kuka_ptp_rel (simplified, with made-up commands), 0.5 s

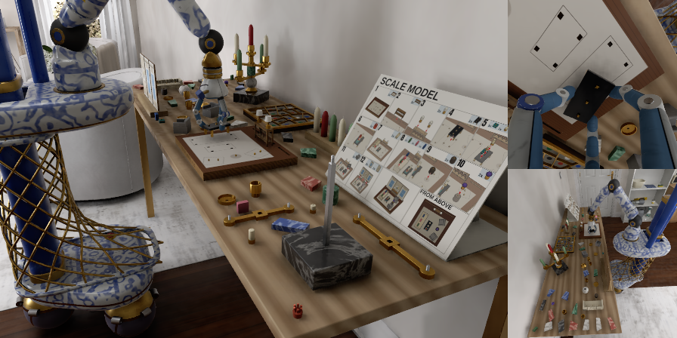R joints 41 41 10 106 -13 34 -129, 433 -267 831, 1 0 -100, -29 96 0, 56, tips 0 -37 146, 31 18 146, -31 18 146. Torso joints 537. Base. Camera 56 -1485 1231, 35 84 -40, 92 -39 0

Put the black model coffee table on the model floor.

PTP_REL {A1 4.72, A2 1.12, A3 -1.66, A4 -7.38, A5 2.67, A6 6.29, A7 2.02}
GRIP(40.9)
